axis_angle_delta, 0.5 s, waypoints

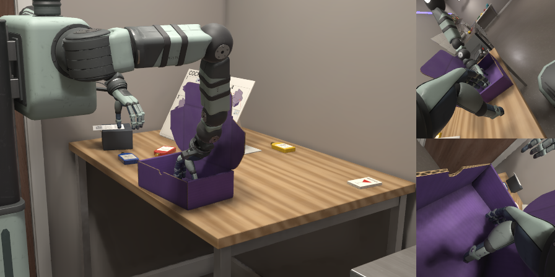R 436 1 782, 5 1 -100, -7 100 1, 81, tips 12 -11 103, 18 89 104, 3 90 105, -11 91 102. L 339 198 926, -4 -15 -99, -23 96 -14, 64, tips 12 -1 104, 18 -77 105, 3 -78 105, -10 -78 102. Base. Camera -357 -1296 1307, 54 81 -25, 83 -55 1

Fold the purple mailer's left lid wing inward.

right position: -0.1 0.1 -2.4; rotation: 0.43 -0.46 0.77 0.4; thumb: 0.0 0.0 0.0; index: 0.0 0.0 0.1; middle: 0.0 -0.1 0.0; ring: 0.0 -0.1 0.0
left position: 6.0 2.5 0.8; rotation: -0.52 0.33 0.79 21.1; gripper: 6.4; thumb: 0.0 -0.1 0.0; index: 0.0 0.0 0.0; middle: 0.0 0.0 0.0; ring: 0.0 0.0 0.0
base: 0.0 0.0 0.0
